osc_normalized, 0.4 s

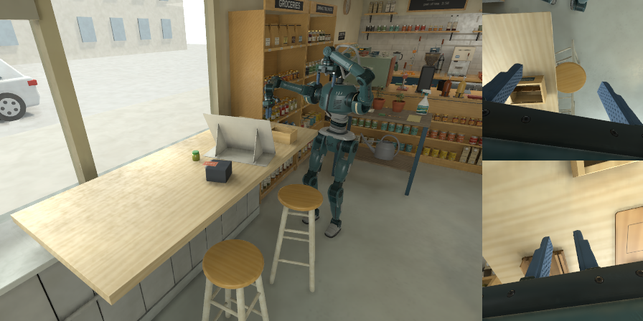R 515 -263 1144, 1 1 -100, 96 29 2, 32. L 285 44 1393, 0 0 -100, 0 100 0, 110. Base. Camera 1977 1142 1739, -58 -69 -43, -76 65 -1

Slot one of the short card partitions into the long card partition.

[-0.157, -0.581, -0.002, 0.000, 0.000, 0.000, 0.42, 0.000, 0.000, 0.000, 0.000, 0.000, 0.000, -1.00, 0.000, 0.000, 0.000]
